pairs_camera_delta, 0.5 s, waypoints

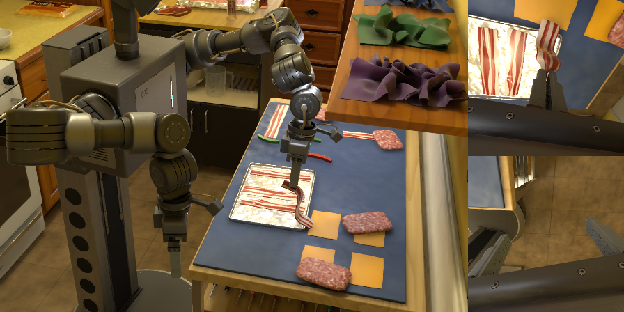R -120 207 1224, -1 86 51, 3 51 -86, 110. L 151 64 1437, -10 92 39, -22 36 -91, 4. Base. Camera 916, 1 -86 -51

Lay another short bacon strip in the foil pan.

R: position x=+0 y=+0 z=+0 | L: position x=-72 y=+49 z=+48 rotation rx=+4.3 ry=-4.3 rz=+8.2 grip=+3 | base forward=+0 left=+0 turn_left=+0.0
